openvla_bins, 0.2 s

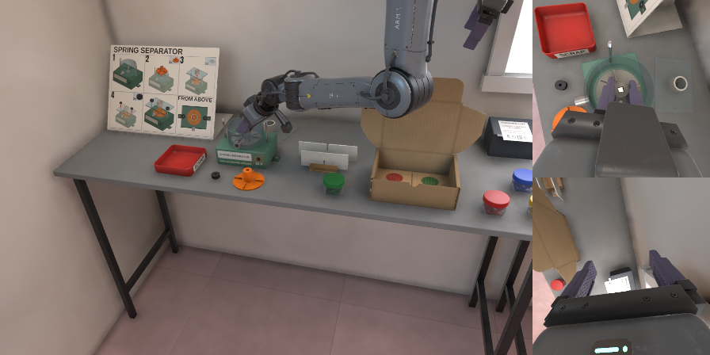R 537 -375 1104, -15 63 76, 33 -69 64, 94. L -65 -148 1267, -45 39 80, 65 -47 59, 24. Base. Camera 697, -7 -82 -57

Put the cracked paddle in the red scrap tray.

128 128 128 128 128 128 255 127 117 120 128 128 128 39 128 128 128
